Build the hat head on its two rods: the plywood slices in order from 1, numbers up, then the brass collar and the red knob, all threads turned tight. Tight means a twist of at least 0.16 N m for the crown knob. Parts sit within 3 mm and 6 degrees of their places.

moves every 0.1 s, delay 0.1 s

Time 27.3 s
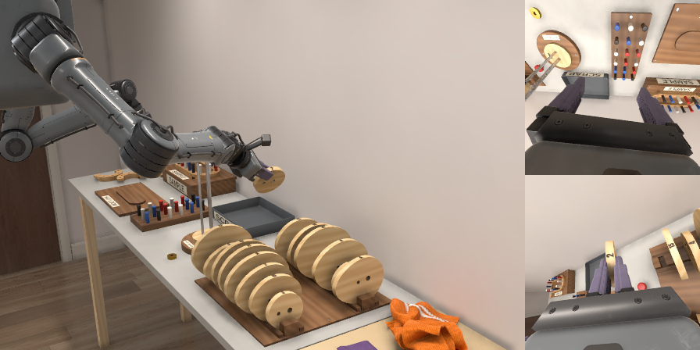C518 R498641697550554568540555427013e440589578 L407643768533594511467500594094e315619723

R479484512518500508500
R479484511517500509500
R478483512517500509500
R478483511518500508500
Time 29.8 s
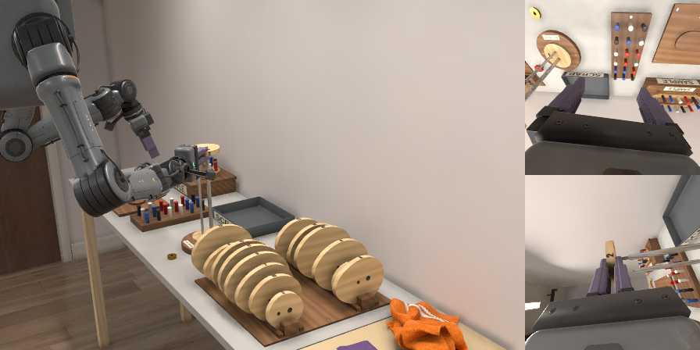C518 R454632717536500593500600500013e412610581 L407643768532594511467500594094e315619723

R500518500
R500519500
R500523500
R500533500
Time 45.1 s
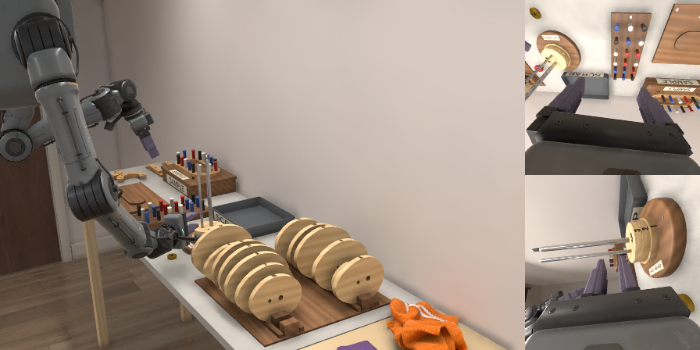C518 R444678709536510593508599486024e404618593 L407643768532594511467500594094e315619723

R515473494484500492500
R516475493484500492500
R521478489484500491500
R523482487484499492500
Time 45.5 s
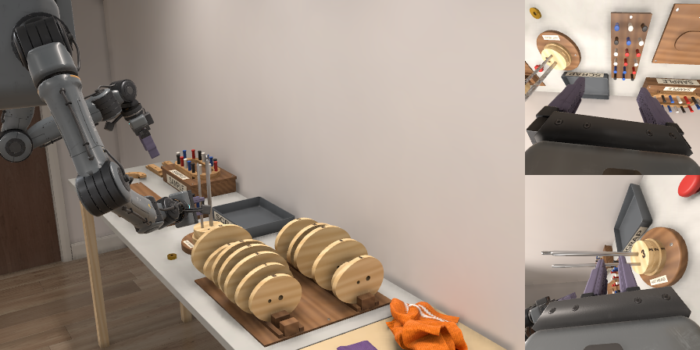C518 R451666706538527588520591463024e413610581 L407643768533594511467500594094e315619723

R526486484484500492500
R529489480484500492500
R531493477484500492500
R534497474484500492500
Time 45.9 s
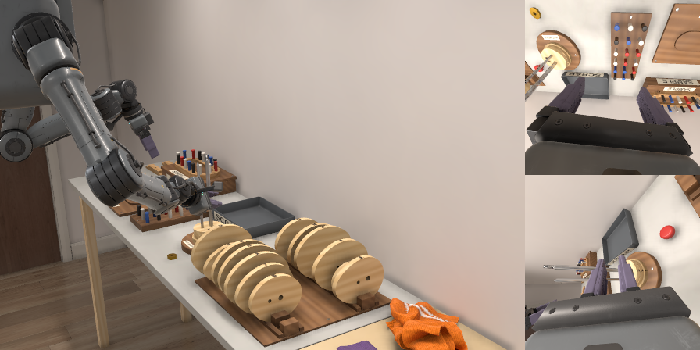C518 R464661699543542580532576443024e421602575 L407643768532594511467500594094e315619723

R537502471484500492500
R538505469484500492500
R538506469483500492500
R538506470483500492500e515485497
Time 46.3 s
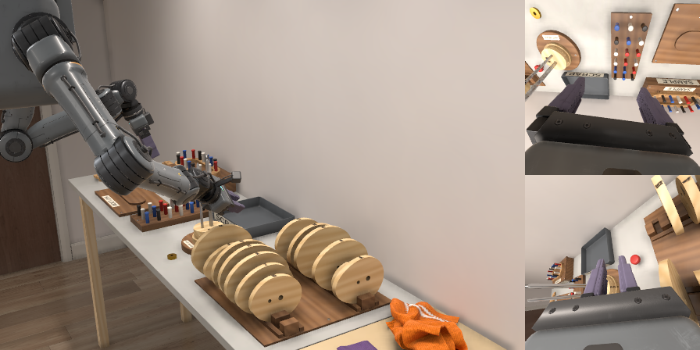C518 R480662686549554568541555427024e428595571 L407643768533594511467500594094e315619723

R537506472484500492500
R536507473484500492500
R534507476484500492500
R533507478484500492500
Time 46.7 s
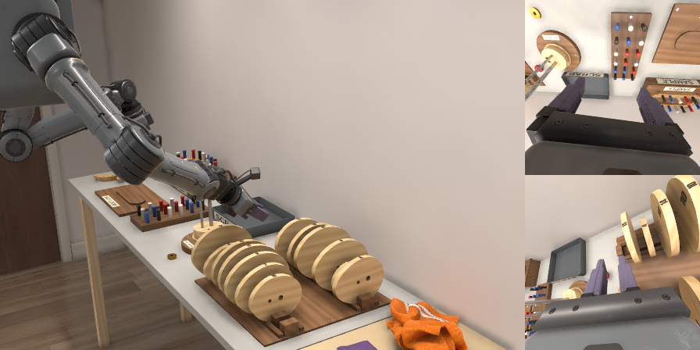C518 R497664674557562554547530417024e433590570 L407643768532594511467500594094e315619723

R530507481485500492500
R525506483486500493500
R518504488490500495500
R512503493493500497500
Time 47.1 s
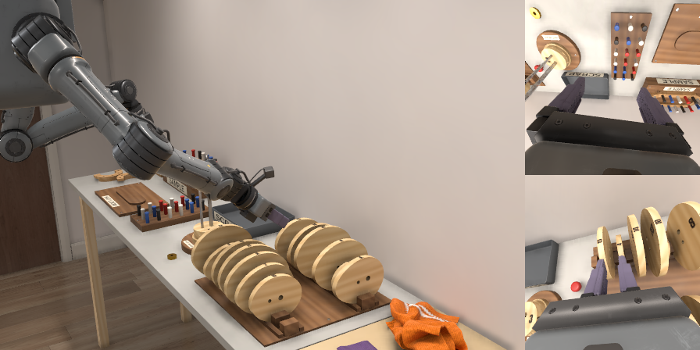C518 R509667667564565540549506413024e437588573 L407643768532594511467500594094e315619723

R507502496496500498500
R504501498498500499500
hold
hold
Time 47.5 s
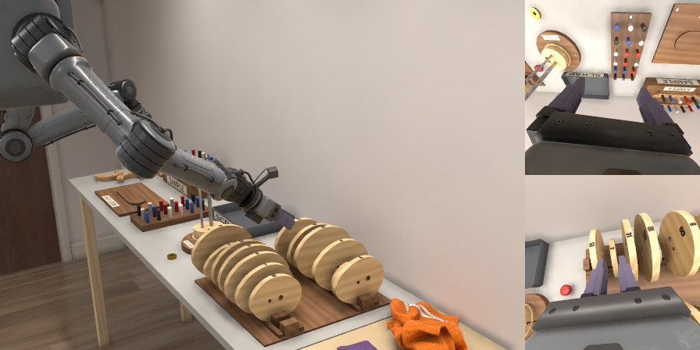C518 R512668665566565537549500413024e438588575 L407643768532594511467500594094e315619723

hold
R502507501
R504515502
R506523504
R508528506
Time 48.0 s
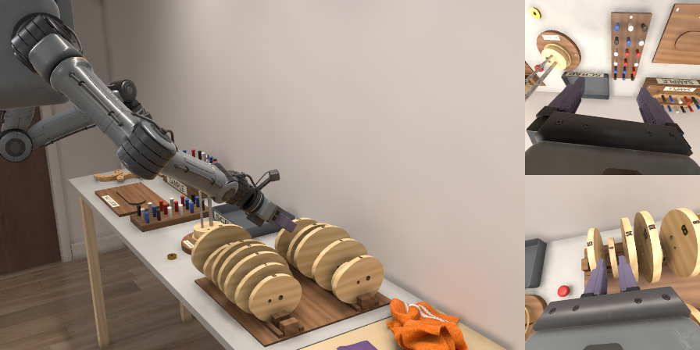C518 R513671666566565537549500413024e438590577 L407643768532594511467500594094e315619723

R509529506500501499500
R509526505
R507521503
R505514502
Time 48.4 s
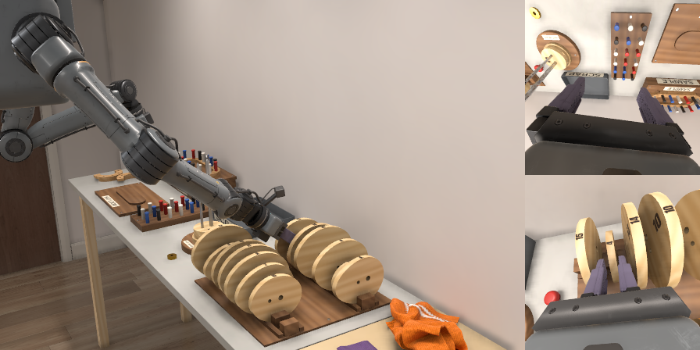C518 R517683668567565537549500413024e438596587 L407643768532594511467500594094e315619723

R502507501
hold
hold
R500500500500500500476
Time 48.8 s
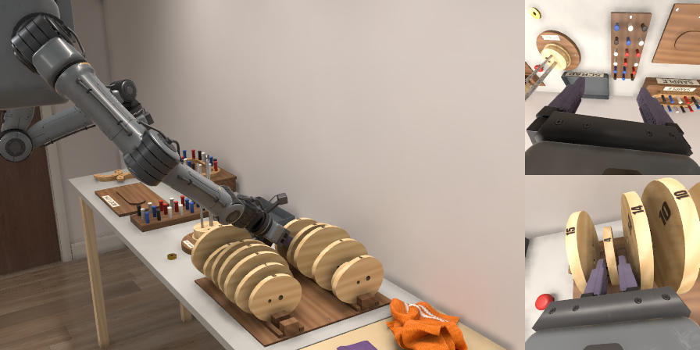C518 R518687669567565537548500413024e438597591 L407643768532594511467500594094e315619723

hold
hold
hold
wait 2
R500498500
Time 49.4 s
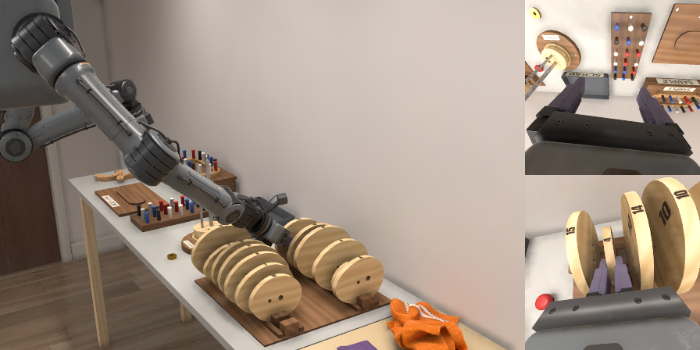C518 R518687669567565537548500413013e438597591 L407643768532594511467500594094e315619723

R500489500
R501478500
R502466500501500501500
R500456500
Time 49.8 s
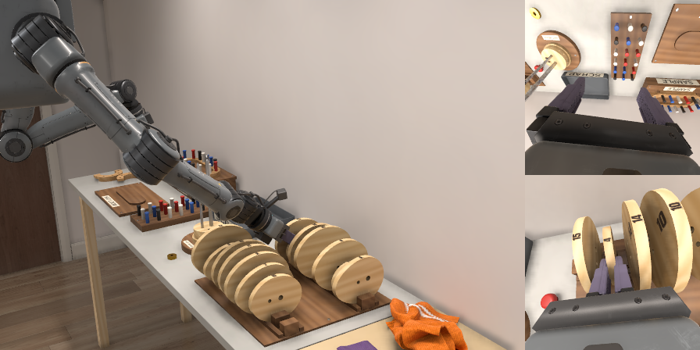C518 R518682669567565537548500412013e439595588 L407643768532594511467500594094e315619723

R500449500503500502500
R500447501505500502500
R499445502506499503500
R495446504507499504500
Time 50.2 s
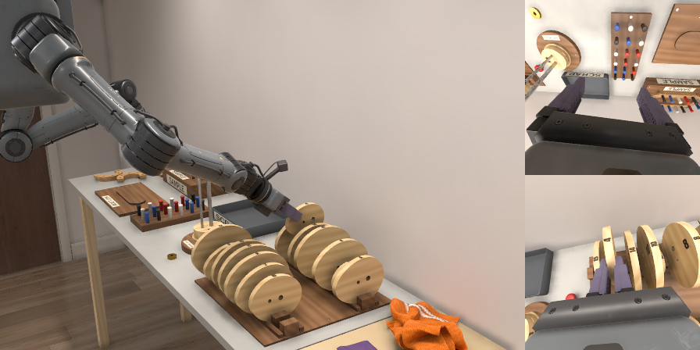C518 R518661669565565539548505413013e441587577 L407643768532594511467500594094e315619723

R490448508510500506500
R484452513513500507500
R478461517515499508500
R474472519516499509500
